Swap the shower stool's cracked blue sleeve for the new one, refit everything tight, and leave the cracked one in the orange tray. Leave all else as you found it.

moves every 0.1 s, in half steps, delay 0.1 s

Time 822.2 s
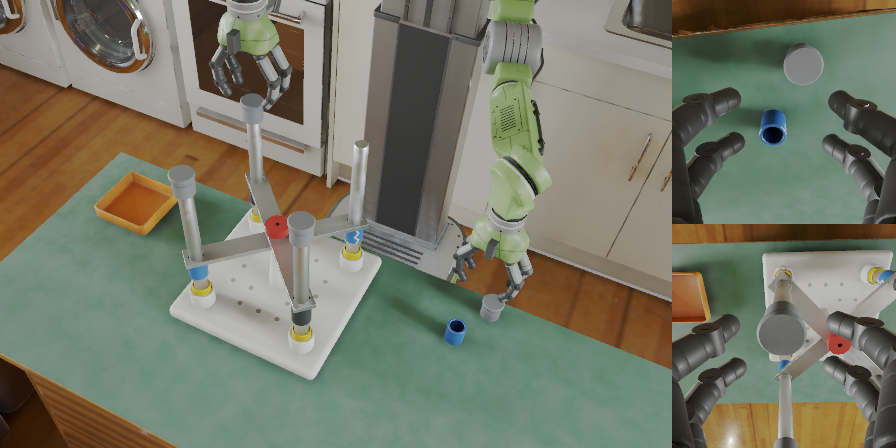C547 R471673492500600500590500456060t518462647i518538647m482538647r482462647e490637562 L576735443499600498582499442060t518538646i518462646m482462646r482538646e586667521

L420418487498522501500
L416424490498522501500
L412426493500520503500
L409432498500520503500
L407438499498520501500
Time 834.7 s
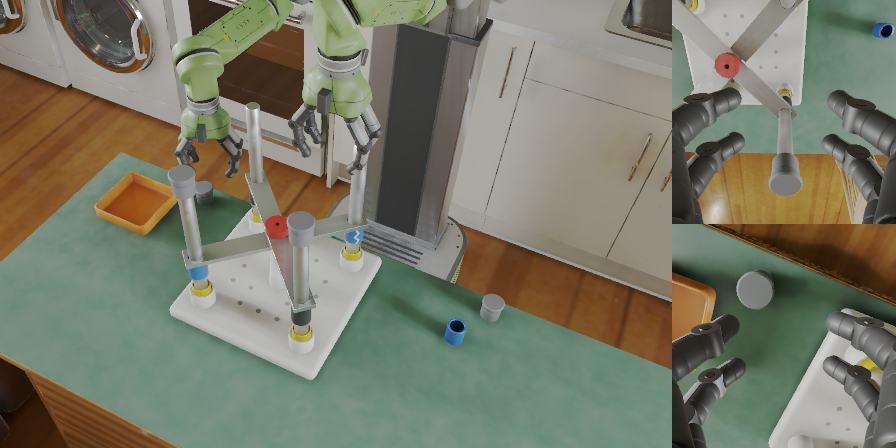C547 R445735511500600501600500494060t518462646i518538647m482538647r482462647e484665578 L506667448500600500589500455059t518538647i518462647m482462646r482538646e550625509

B508500500
B520500500
B532501501
B539501501
L496506488502498499500 B542501501
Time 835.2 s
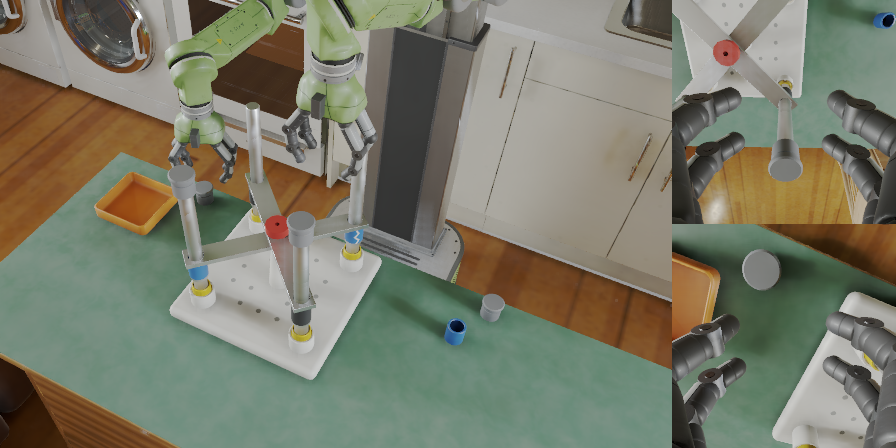C547 R441734502500600500600500494060t518462646i518538647m482538647r482462647e479665567 L502667439500600499589500455059t518538647i518462647m482462646r482538646e545625498

B538501501
L502496506500500500500 B530501501
B519500500
hold
hold
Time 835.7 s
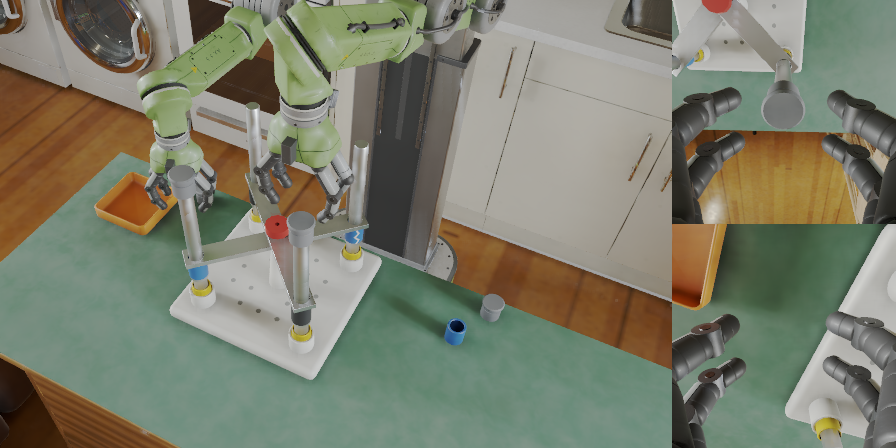C547 R435735488500600501600500494060t518462646i518538647m482538647r482462647e474665556 L495668424500600500590500456059t518538647i518462647m482462646r482538646e540624487

R504496509
L503500500
hold
hold
hold
